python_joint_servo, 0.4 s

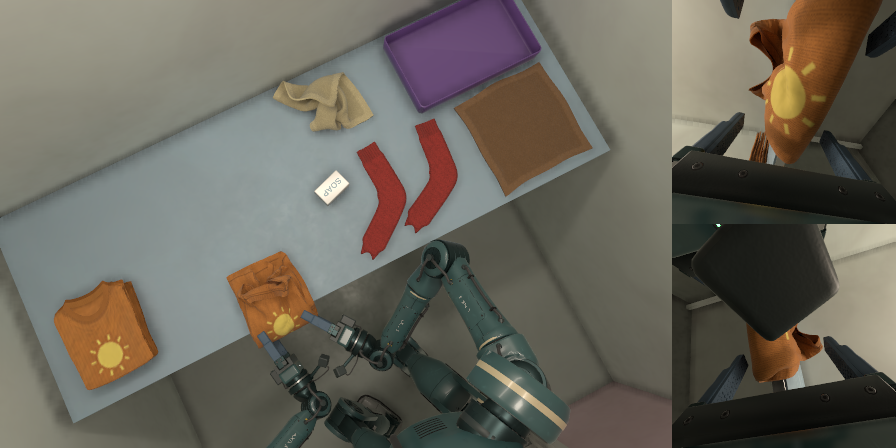R joints 55 28 -120 108 -48 -90 29, 441 -65 807, 98 18 -3, 4 -3 100, 106. L joints 62 23 -122 100 -42 -81 33, 491 38 802, 96 -26 -5, -5 2 -100, 105. Torso joints 359. Base. Camera 431 -156 2061, 8 -11 -99, -79 -62 0
right.servo_j([0.960, 0.495, -2.091, 1.883, -0.834, -1.563, 0.510])
right.gripper.move(0.106)
left.servo_j([1.084, 0.409, -2.136, 1.742, -0.727, -1.413, 0.571])
left.gripper.move(0.105)
torso.move(0.359)
base.move(0.000, 0.000, 0.000)

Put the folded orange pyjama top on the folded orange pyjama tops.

right.servo_j([0.963, 0.492, -2.088, 1.873, -0.837, -1.559, 0.512])
left.servo_j([1.080, 0.401, -2.132, 1.719, -0.738, -1.408, 0.584])
